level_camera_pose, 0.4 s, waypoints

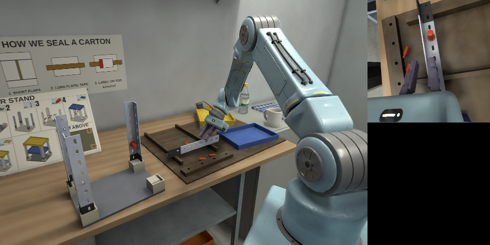R 73 403 846, -59 71 -39, -55 0 84, 21. Base. Camera 480, 0 38 93, 100 1 0
R518601462441571461445500584021 B500500500

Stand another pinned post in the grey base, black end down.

R519607461
